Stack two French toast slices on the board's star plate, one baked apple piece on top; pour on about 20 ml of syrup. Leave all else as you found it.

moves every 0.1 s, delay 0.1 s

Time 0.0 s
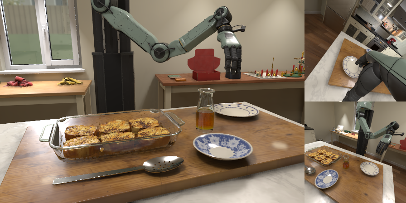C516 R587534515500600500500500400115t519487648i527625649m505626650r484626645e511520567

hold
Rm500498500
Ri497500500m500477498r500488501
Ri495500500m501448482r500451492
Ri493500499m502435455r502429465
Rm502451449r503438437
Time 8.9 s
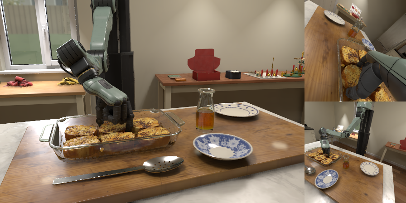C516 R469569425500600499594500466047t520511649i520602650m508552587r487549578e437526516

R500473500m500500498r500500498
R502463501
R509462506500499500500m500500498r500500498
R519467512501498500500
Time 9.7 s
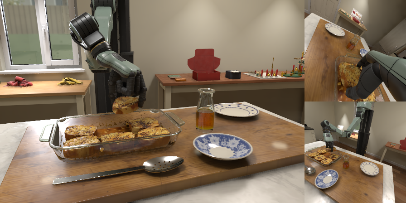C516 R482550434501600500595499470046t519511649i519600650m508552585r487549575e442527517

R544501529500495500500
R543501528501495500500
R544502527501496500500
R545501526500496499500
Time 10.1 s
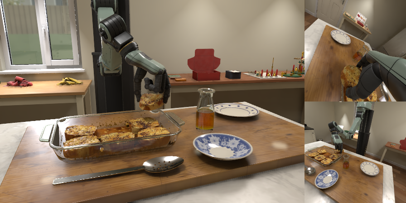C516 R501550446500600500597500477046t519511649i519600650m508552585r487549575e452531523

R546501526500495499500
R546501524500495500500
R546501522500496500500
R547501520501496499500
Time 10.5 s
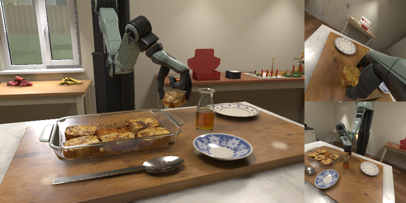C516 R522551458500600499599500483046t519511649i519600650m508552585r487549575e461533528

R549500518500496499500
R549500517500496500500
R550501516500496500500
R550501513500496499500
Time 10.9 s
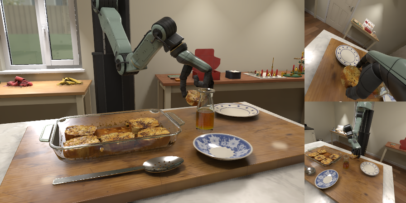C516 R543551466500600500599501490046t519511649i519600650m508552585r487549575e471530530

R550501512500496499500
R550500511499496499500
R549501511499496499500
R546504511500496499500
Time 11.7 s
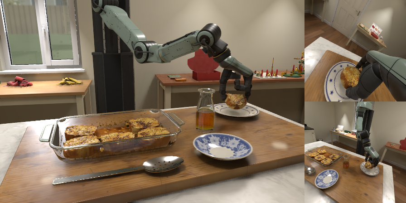C516 R581558476499600500600501501046t519511649i519599650m508552585r487549575e492517531

R499518499
R499512499
R499506500t500501500i501500500m500500501r500500501
Rt500494500i500507500m500500503r500500503
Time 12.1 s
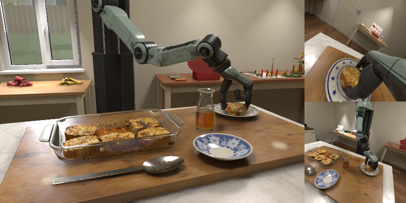C516 R581567476500600500600500501046t519511649i519599650m508552585r487549575e491518531

Rt500490500i500512500m500500505r500500504
Rt500490500i500510500
Rt500492500i500507500r500500502
Rt500497500i500502500
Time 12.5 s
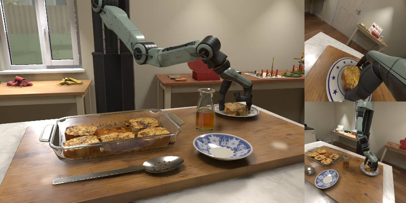C516 R581567476500600500600500501060t519502649i519611650m508552589r487548579e491518531

hold
hold
R500493500t500502500i500498500m500500499r500500499
R500484500t500500501i500500501
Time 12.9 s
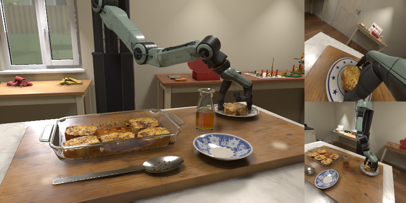C516 R581567476500600500600500501064t519499649i520613650m508552590r487548580e491518531

R500474500t500497500i500503500r500500499
R497468500t500497500m500500501r500500501
R486467497500501500500t500495499i500505499r500500501
R472472494500502500500
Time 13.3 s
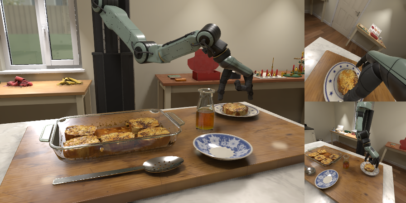C516 R580555476500600500600500501067t519497649i519615650m508552589r487548579e492517531

R458484492500503500500
R450495491500504501500
R446501490500504501500
R446501490500503501500
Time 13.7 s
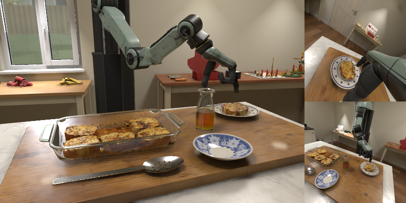C516 R561549472500600498600499495072t519494649i519618650m508552590r487548580e483524531

R447501488500504501500
R448501485499504501500
R449502481499504501500
R450501477500504501500
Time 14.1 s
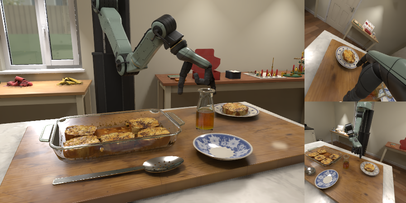C516 R538549466501600496599499489072t519494649i519618650m508552590r487548580e470532531

R453501473500504501500
R456500469499504501500
R458500465499505501500
R461500462499505501500
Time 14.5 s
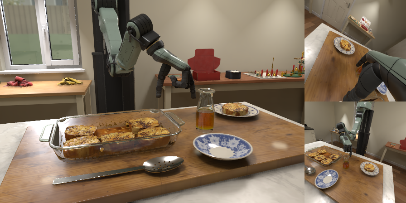C516 R518549453500600495599499483072t519494649i519618650m508552590r487548580e460532527

R464500460499504501500
R466499458499504501500
R467499458499504501500
R467499457498504501500
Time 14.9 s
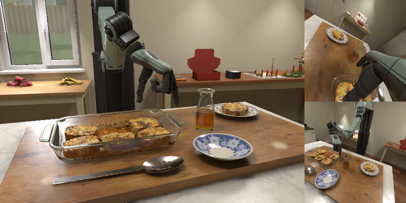C516 R502549435499600495597500477072t519494649i519618650m508552590r487548580e454526518

R467500457498505501500
R468500458498505500500
R469499458498504500500
R469499459498504500500
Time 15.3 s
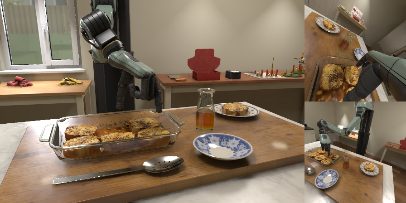C516 R487549416498600494595500470072t519494649i519618650m508552590r487548580e447515507

R472502465498504501500
R477505472498503501500
R485507482
R491507491
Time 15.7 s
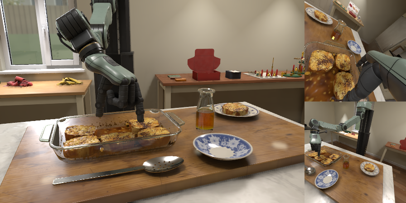C516 R476550402497600493594500466072t519494649i519618650m508552590r487548580e442499497

R497505496
R500502498
R501501500499500500500
hold
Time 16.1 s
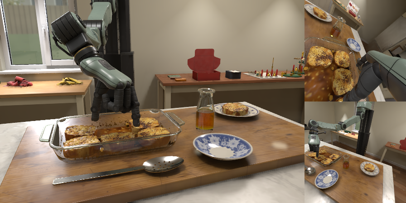C516 R474552400497600492594500466072t519494649i519618650m508552590r487548580e440496496

hold
R501507505
R502516509500499499500
R502523507
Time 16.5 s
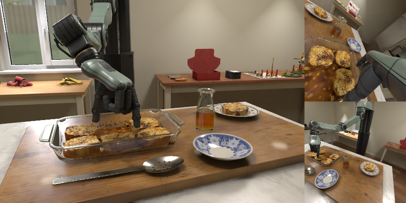C516 R475554401497600492594500466072t519494649i519618650m508552590r487548580e440498497

R501524503
R500522501
R500518499
R499513498
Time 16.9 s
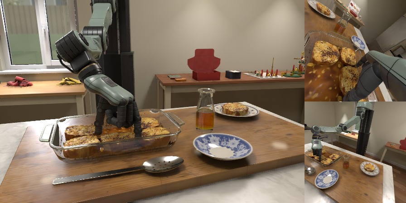C516 R475564403498600492594499467072t519494649i519618650m508552590r487548580e440501498

R499510499
R500508499
R500507500
R500504500
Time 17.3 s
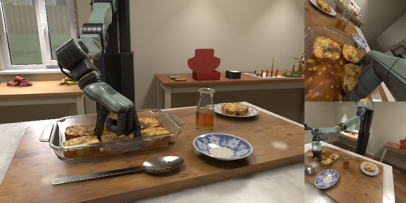C516 R475569402498600492594499467072t519494649i519618650m508552590r487548580e440499497

hold
hold
Rt500502500i500498500
Rt500506500i500494500
Rt500509500i500491500
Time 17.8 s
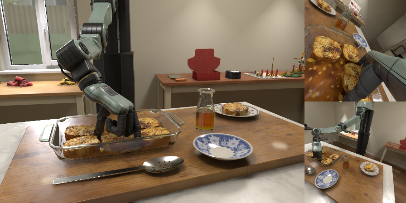C516 R475569402498600492594500467072t519494648i519617650m508552590r487548580e440498497

Rt500507500i500495500
Rt500507500i500495500
Ri500496501
Rt501513501i501488501m500500497r500500497
Rt501520501i501481501m500499496r500500496
Rt501521501i501480500
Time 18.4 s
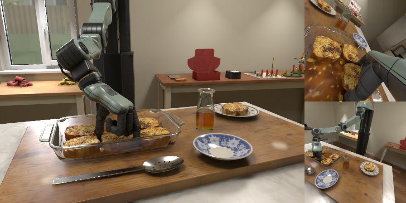C516 R475569402498600492594499467061t519501648i519610650m508552589r487548579e440498497

Rt501518500i501483499m500500496r500500496
Rt501512499i501490499m500500496
Rm500500496r500500497
Rt501508500i500495500m500500496r500501497
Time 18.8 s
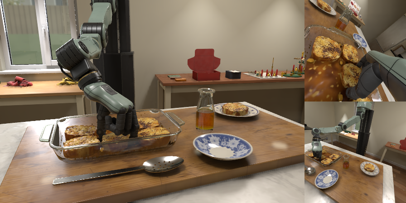C516 R475569402497600492594500467043t519512649i520596650m508552584r487549574e440498497

Ri500496500m500500496r500501497
R500500501m500501497
R500493500t501506500m500501499r500501499
R501481500i500496500m500501501r500500501
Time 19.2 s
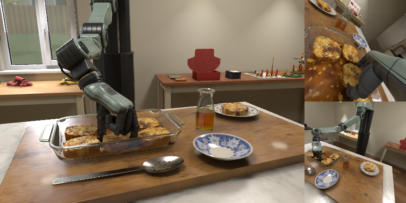C516 R475569402498600492594500467042t519513649i520597650m508552579r487550571e440499497

R500467500t500504500i500497500m500500503r500500502
R502462504m500500504r500499503
R508467511500499500500
R514475517500498500500r500500502
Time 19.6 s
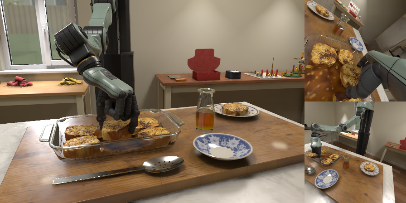C516 R475556403498600491594499467043t519513649i519598650m508553582r487549572e441502499

R521483525500497500500m500500501
R527493533501497500500
R532500539501496500500
R533501541501496500500
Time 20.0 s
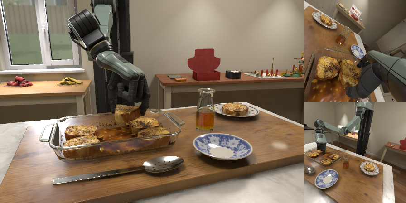C516 R484549413498600491595499470043t519513649i519598650m508553583r487549574e445513506

R534501543501496500500
R535500543501495500500
R535500542501495500500
R535501542501496500500
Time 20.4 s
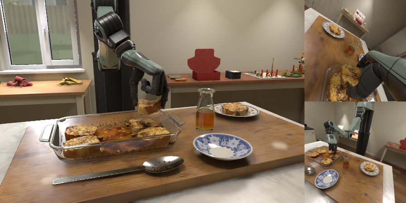C516 R499549432499600490597499476043t519513649i519598650m508553584r487550574e451525517

R536501542501496500500
R537500539501496500500
R540500536501495500500
R543500534501495500500
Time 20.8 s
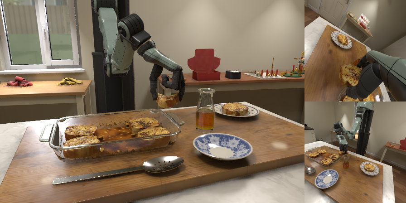C516 R514549450499600490598499482043t519513649i519598650m508553584r487550574e458533527

R545500530501496500500
R547500526501496500500
R549500522501496500500
R551499519500496499500
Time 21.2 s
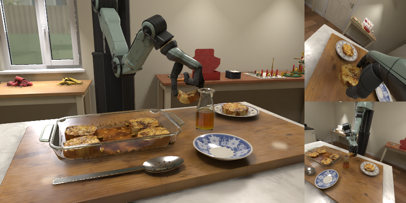C516 R534549464499600491599500488043t519513649i519598650m508553584r487550574e467534532

R551499515500496499500
R552499512500496499500
R552499510500496499500
R552500510500496499500
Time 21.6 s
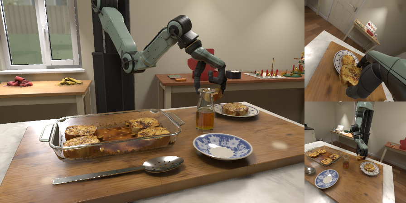C516 R557549471499600492600500495043t519513649i519598650m508553584r487550574e479528533

R549503510499496499500
R541509508499497499500
R527516505
R511522501
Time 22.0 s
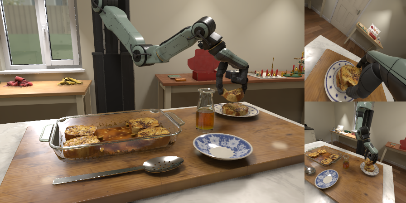C516 R578551475499600492600501500043t519513649i519598650m508553584r487550574e491520533

R501522499
R498516499
R499509499t500502500i500498500m500500501r500500501
Rt500495500i500505500m500500503r500499503
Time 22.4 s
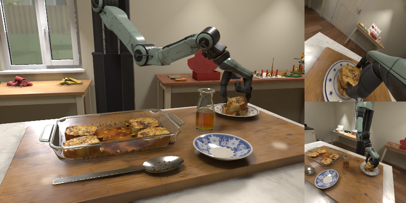C516 R581560476500600492600500500043t519513649i519598650m508553584r487550574e491521534

R499501500500499500500t500487500i500513500m500500505r500499505
Rt500486500i500515500m500500505
Rt500488499i500512499
Rt500495499i500505499
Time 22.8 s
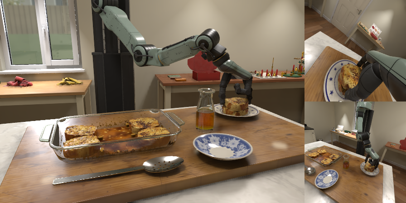C516 R581561476500600491600500501060t519502649i519610650m508552588r487548579e491521534

Ri500501500
hold
hold
R500493500t500497500i500502500
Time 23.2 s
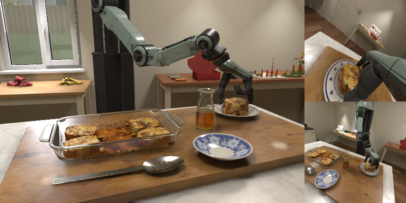C516 R581561476500600491600500501068t519497648i519615650m508553589r487549579e491521534

R500484500
R499474500
R495468499500501500500t500504500i500498500
R480473496500505500500t500508500i500495500
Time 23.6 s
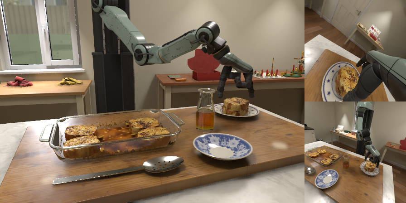C516 R581552476500600491600500501072t519494648i519617650m508553590r487549579e491520533

R464482492501510500500t500511500i500492500
R453493490502512500500t500511500i500490500
R448499489501513500500t500511500i500489500
R446503489501514500500t500512500i500489500
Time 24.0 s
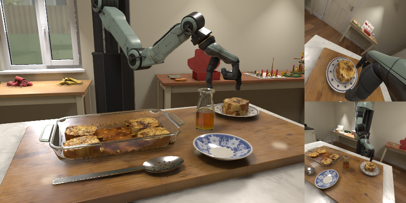C516 R564546472500600492599499486054t519507648i519607650m508553590r487549579e485525534

R446504489502514500500t500512500i500489500
R447504487502514500500t500511500i500489500
R447503484501514501500t500509500i500489500
R448503482501514501500t500509500i500489500
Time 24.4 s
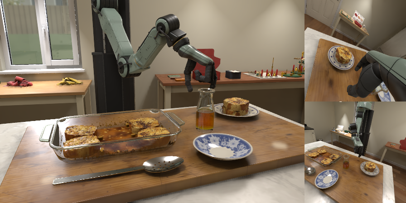C516 R541547467500600493594498465033t519521648i519593650m508553590r487549579e472535536

R449503480502514500500t500509500i501489500
R451503476502514500500t500509500i501488500
R452503473501514500500t501509500i501494500
R454503471501515500500t500502500i500495500
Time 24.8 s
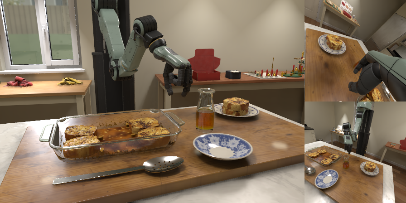C516 R519548457500600496584498446016t519531649i520580650m508552589r487549579e461539536

R455502469501515501500t500503500i500498500
R457502467500514501500i500496499
R458502466500514500500t501510498i502488497m500500497r500500498
R458502465501514500500t500501500i500499500m500500501r500500501
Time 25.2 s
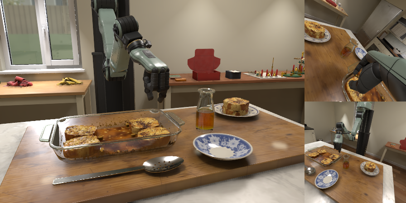C516 R499549443499600497570499429011t519535649i521576650m508552589r487549579e454538532

R459502464501514500500t500504499i500497499m500500499r500500499
R459502464500514500500t500496501i499506501m500500502r500500501
R459502465500514500500t500498501
R459502465500514500500
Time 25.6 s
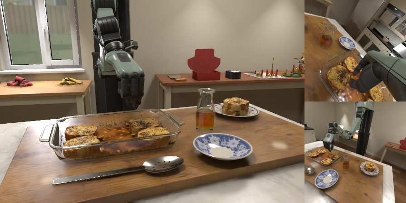C516 R481550427500600500553500415007t520537648i521574649m508553589r487549579e448534525

R460502466500513500500
R466504471499511500500
R473507477499509500500
R482509486
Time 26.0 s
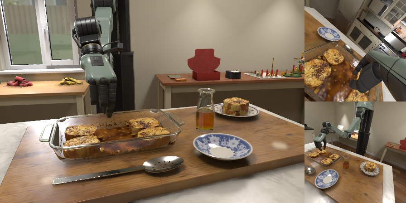C516 R465552413500600501537500407009t520536649i521576650m508553590r487549579e442528518

R490508493
R496505498
hold
hold
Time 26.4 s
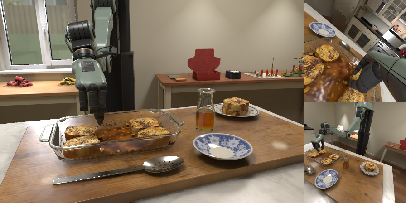C516 R460554410500600500534500406009t520536649i521576650m508553590r487549579e440527517

hold
hold
R500502501500504500500
R499504502499508500500
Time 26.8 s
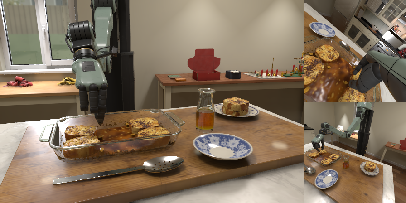C516 R460554410500600500534500406009t520536649i521576650m508553590r487549579e440527517

R499508504499511500500
R499512504499512500500
R499520502500508500500
R500524500
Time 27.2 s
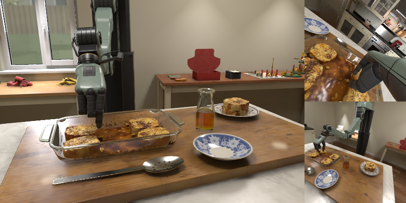C516 R460559412500600499518499402009t520536649i521576650m508553590r487549579e441531521

R500522500
R500516500
R500511500
R500508500
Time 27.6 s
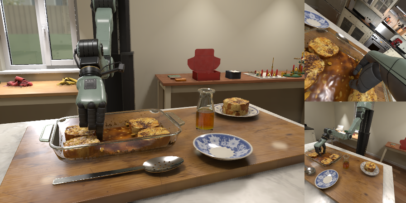C516 R460567412500600499517499402009t520536649i521576650m508553590r487549579e442533523

hold
R500502500
Rt500503500
Rt500507500i500497501
hold
Rt500507499i500496500
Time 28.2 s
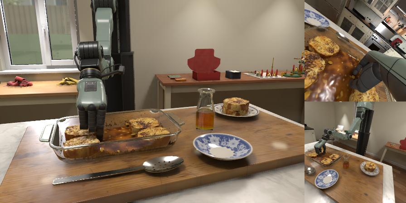C516 R460569412500600499517499402008t519537649i521576650m508553590r487549579e442533524

Rt500506500i501494500
Rt500505500i501494500
Rt500504500
Rt500503498i500497498m500500499
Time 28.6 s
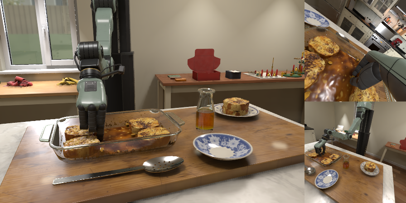C516 R460568411500600499517499402000t520543649i521571651m508553590r487549579e442533524

Ri500497498m500500497r500500498
Rm500499496r500500497
Rm500500496r500500496
Rm500500497
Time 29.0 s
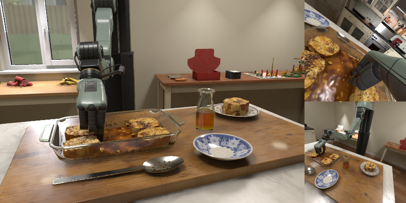C516 R460569411500600499517499402000t519543648i521570650m508553587r487549578e442533524

hold
R500501501
R500495501i500498500m500500499r500501499
R500488500
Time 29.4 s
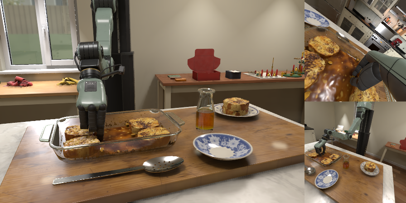C516 R460569412500600499517499402000t519543648i521570650m508553585r487549575e442533524

R500477499t500502500i500498500r500501500
R500470501m500500501r500500501
R504467502
R508470504t501502500
